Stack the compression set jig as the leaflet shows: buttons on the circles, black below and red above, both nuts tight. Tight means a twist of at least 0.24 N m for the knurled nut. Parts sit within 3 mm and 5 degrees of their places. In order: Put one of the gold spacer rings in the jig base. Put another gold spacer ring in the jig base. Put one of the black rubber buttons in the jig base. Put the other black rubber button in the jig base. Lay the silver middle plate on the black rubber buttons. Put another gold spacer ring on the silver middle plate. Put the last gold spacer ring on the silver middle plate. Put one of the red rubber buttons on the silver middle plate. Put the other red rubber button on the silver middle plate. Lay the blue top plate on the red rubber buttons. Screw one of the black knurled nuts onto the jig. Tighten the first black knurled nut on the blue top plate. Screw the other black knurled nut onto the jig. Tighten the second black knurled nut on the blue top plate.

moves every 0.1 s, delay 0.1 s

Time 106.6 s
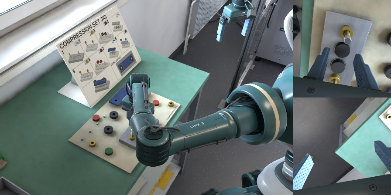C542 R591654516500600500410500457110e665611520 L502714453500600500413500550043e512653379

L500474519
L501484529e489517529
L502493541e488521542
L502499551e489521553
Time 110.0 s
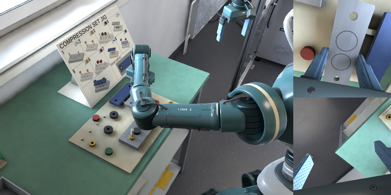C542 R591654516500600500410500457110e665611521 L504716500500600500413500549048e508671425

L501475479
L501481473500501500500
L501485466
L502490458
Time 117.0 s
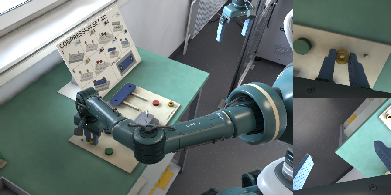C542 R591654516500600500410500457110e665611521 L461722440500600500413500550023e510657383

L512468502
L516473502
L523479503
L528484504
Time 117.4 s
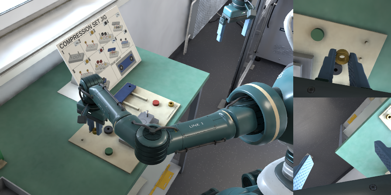C542 R591654516500600500410500457110e665611521 L467709441499600500413500550023e512653379

L534489504
L539494505
L546499506
L550502506
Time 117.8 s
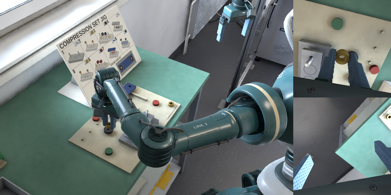C542 R591654516500600500410500457110e665611521 L482705443499600500413499550023e515648374

L543505505
L531507503
L515506502
hold
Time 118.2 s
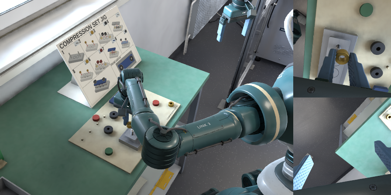C542 R591654516500600500410500457110e665611521 L498707445500600500413500550023e516646372

hold
hold
L500503500
L500507500
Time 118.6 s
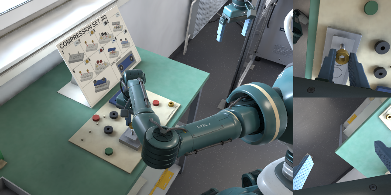C542 R591654516500600500410500457110e665611521 L498708445500600500413500550023e516646372

L500509500
L500509500
L500512500
L500515500
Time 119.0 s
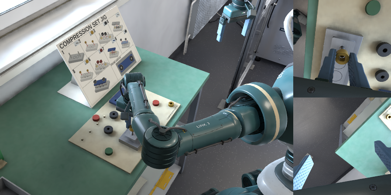C542 R591654516500600500410500457110e665611521 L498711445500600500413500550023e516646373

L500515500
L500513500
L500509500
L500505500500500500515
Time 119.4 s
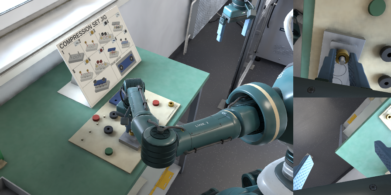C542 R591654516500600500410500457110e665611521 L498717445500600500413500550023e515647374

hold
hold
hold
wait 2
L500488500
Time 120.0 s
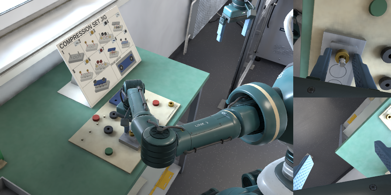C542 R591654516500600500410500457110e665611521 L498718445500600500413500550038e515647374

L501477502
L505473506
L509477512
L516484520
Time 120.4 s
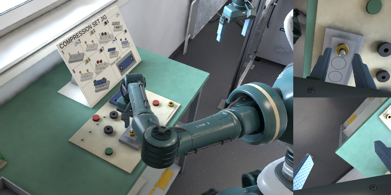C542 R591654516500600500410500457110e665611521 L499709446500600500413500550038e515648374

L522492528
L528497535
L532499540
L533500542e488531546
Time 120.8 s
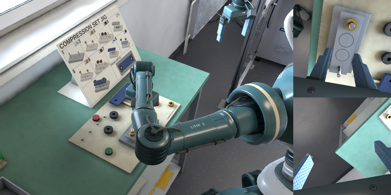C542 R591654516500600500410500457110e665611521 L509706459500600500413500550038e509658387

L533500543e491526549
L534501543e495524552
L534502542
L531504539
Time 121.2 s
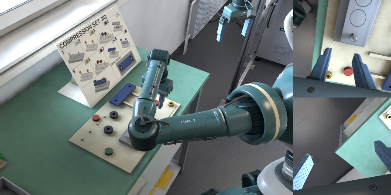C542 R591654516500600500410500457110e665611520 L523706477500600500413500550038e507669409

L529506535501501500500e505511543
L525510531e505504535
L521513527
L517518521
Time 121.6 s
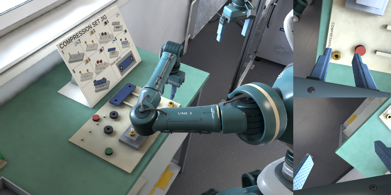C542 R591654516500600500410500457110e665611520 L534709491500600500414500551038e509673424

L513521516
L508522510
L504519505
L502512501
